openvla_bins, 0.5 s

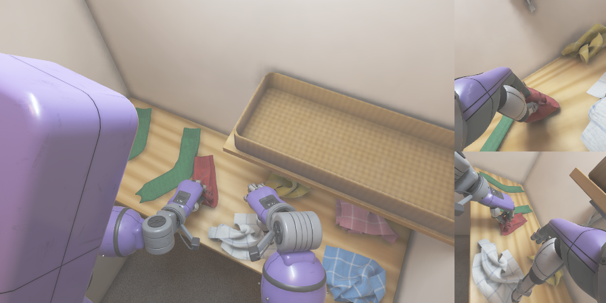R 76 158 809, 5 49 87, -40 -79 47, 96, tips 15 -12 123, 21 106 124, 4 107 125, -13 107 122. L -79 133 970, 16 20 97, -31 94 -15, 0, tips 21 -47 121, 20 -64 127, 4 -56 124, -13 -53 122. Base. Camera 1748, -5 -49 -87

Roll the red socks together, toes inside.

128 128 128 128 128 128 255 128 128 128 128 128 128 128 128 128 128 128 128 128 121 116 85 110 123 0 128 128 128 128 128 128 128 129 128 128 128 128 128 128 128
